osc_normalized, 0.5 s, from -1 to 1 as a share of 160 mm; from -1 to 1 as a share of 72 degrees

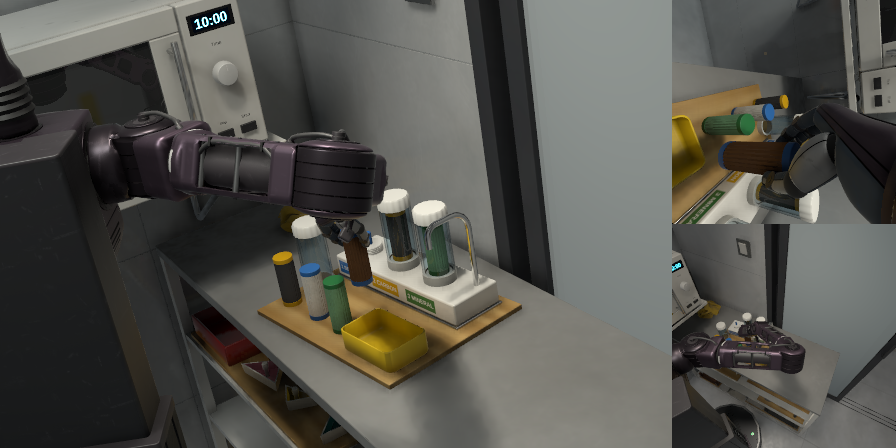R 245 -391 186, 41 -30 -86, 58 82 -1, 29, tips 13 18 104, 18 60 105, 3 59 106, -11 53 102, -24 55 92. Base. Camera -1150 -491 845, 91 8 -41, 0 -98 -18

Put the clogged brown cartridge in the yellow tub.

[-0.299, -0.101, -0.213, 0.004, -0.001, 0.074, 0.65, 0.000, 0.000, 0.000, 0.000, 0.000, 0.000, 0.000, 0.000, 0.000, 0.000, 0.000, 0.000, 0.000, 0.000, 0.000, 0.000, 0.000, 0.000]
